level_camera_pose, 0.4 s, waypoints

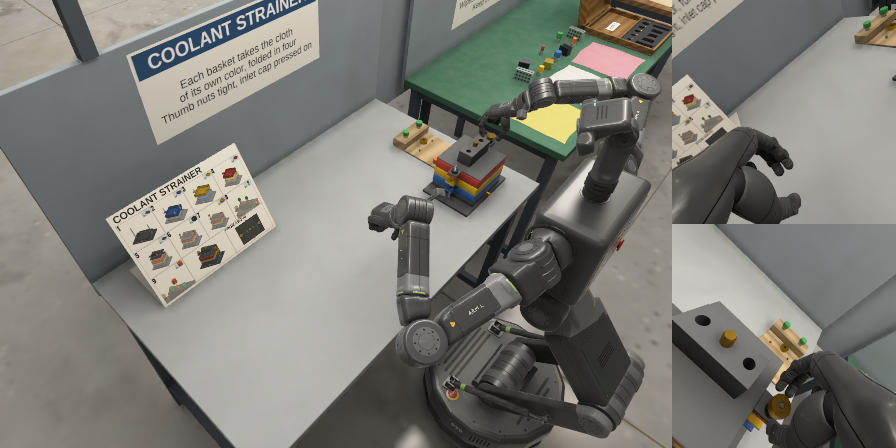R 524 1022 1298, 0 100 0, -83 0 56, 35, tips 15 22 124, 24 72 125, 6 72 125, -10 40 66, -22 39 60. L 149 1025 875, 7 100 6, 60 0 -80, 28, tips 15 -25 124, 24 -68 125, 6 -69 125, -10 -40 66, -22 -39 59. Base. Camera 1188, 0 75 66, 100 0 0
R631756575500600500417500556035t500500500i500500500m500500500r500500500l500500500 L537756469507600506560500420028t500500500i500500500m500500500r500500500l500500500 B500500500

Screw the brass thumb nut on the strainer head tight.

R631756575500600500401500513035m500501500 L537756469507600506560500420029i500501500m500501500l501500499
